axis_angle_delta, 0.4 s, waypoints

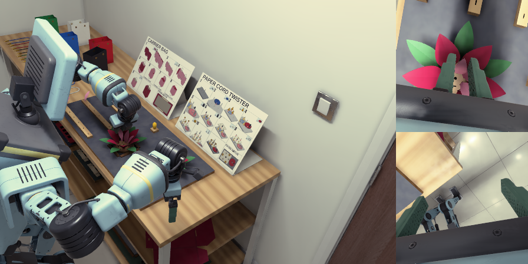R 420 -471 208, 0 0 -100, -35 -94 0, 110. L 507 82 95, -3 47 -88, 100 7 1, 20. Base. Camera 14 -1089 1062, 50 62 -61, 82 -57 9

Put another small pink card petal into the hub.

right position: -0.1 0.0 0.0; rotation: 0.14 0.14 0.98 0.7
left position: 0.1 -0.1 -0.6; rotation: -0.73 0.04 -0.69 0.1; gripper: 1.9
